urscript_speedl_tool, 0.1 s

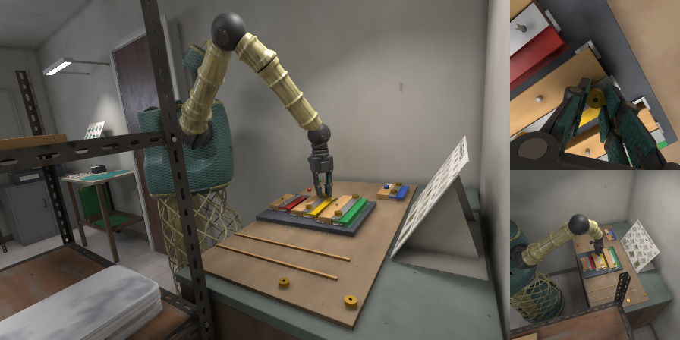R 239 321 1019, 1 100 1, 100 -1 5, 23. Camera 404, -2 19 98, 99 12 0

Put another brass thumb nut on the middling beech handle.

speedl(in_tool([0.000, -0.004, 0.003, 0.04, 0.00, 1.01]), a=5)
rq_move(255)
